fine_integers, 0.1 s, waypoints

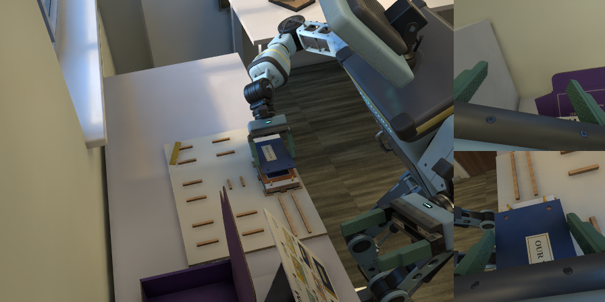R 377 -162 856, 0 77 -64, 100 0 0, 99. L 430 464 1247, 99 7 -8, 3 -90 -44, 110. Base. Camera 693 872 1855, -12 -74 -66, -97 23 -8
37725,-16199,85560,-17053,-16995,-7984,9923,42983,46438,124704,-20460,3944,-18513,11000,0,0,0

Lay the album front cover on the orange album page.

37768,-15749,85460,-17157,-16949,-7899,8923,42986,46405,124728,-20493,3942,-18495,11000,-31,32,-4
